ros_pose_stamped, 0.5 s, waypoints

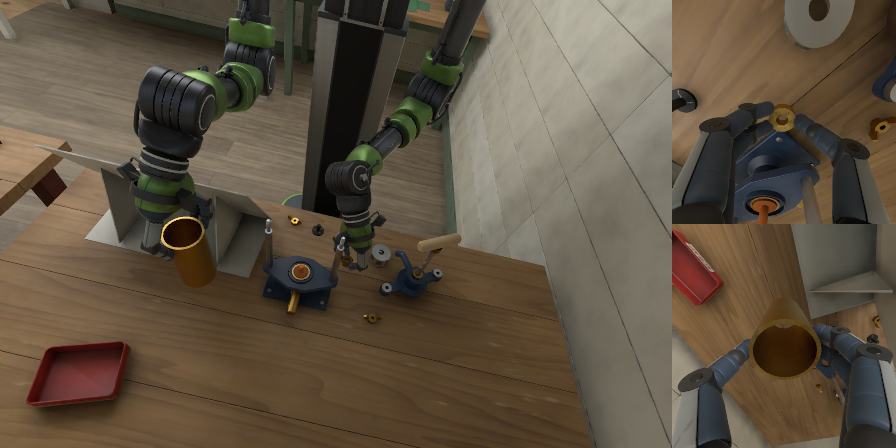R 620 -198 250, 0 0 -100, -98 21 0, 61, tips 0 -40 145, 12 38 146, -12 39 147. L 460 107 49, 0 0 -100, 74 67 0, 21, tips 0 19 145, 12 -19 147, -12 -19 146. Base. Camera 903 57 742, -62 0 -79, -18 97 14
right_pose: {position: {x: 0.6199, y: -0.1983, z: 0.2496}, orientation: {x: 0.628, y: -0.778, z: -0.001, w: 0.001}}
right_gripper: {position: 0.0612}
right_thumb: {thumb_x: 0.0000, thumb_y: -0.0396, thumb_z: 0.1451}
right_index: {index_x: 0.0115, index_y: 0.0383, index_z: 0.1463}
right_middle: {middle_x: -0.0115, middle_y: 0.0391, middle_z: 0.1467}
left_pose: {position: {x: 0.4599, y: 0.1069, z: 0.0489}, orientation: {x: 0.406, y: 0.914, z: 0.002, w: 0.001}}
left_gripper: {position: 0.0212}
left_thumb: {thumb_x: 0.0000, thumb_y: 0.0195, thumb_z: 0.1450}
left_index: {index_x: 0.0115, index_y: -0.0190, index_z: 0.1470}
left_middle: {middle_x: -0.0115, middle_y: -0.0186, middle_z: 0.1465}
base: {forward: 0.0000, left: 0.0000, turn_left: 0.000}

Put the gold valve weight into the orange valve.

right_pose: {position: {x: 0.6200, y: -0.1988, z: 0.2513}, orientation: {x: 0.628, y: -0.778, z: -0.001, w: 0.000}}
right_gripper: {position: 0.0461}
right_thumb: {thumb_x: 0.0000, thumb_y: -0.0127, thumb_z: 0.1393}
right_index: {index_x: 0.0115, index_y: 0.0157, index_z: 0.1422}
right_middle: {middle_x: -0.0115, middle_y: 0.0164, middle_z: 0.1418}
left_pose: {position: {x: 0.4766, y: 0.0087, z: 0.1097}, orientation: {x: 0.406, y: 0.914, z: 0.001, w: 0.000}}
left_gripper: {position: 0.0064}
left_thumb: {thumb_x: 0.0000, thumb_y: 0.0111, thumb_z: 0.1426}
left_index: {index_x: 0.0115, index_y: -0.0108, index_z: 0.1447}
left_middle: {middle_x: -0.0115, middle_y: -0.0129, middle_z: 0.1446}
base: {forward: -0.0002, left: 0.0001, turn_left: 0.000}
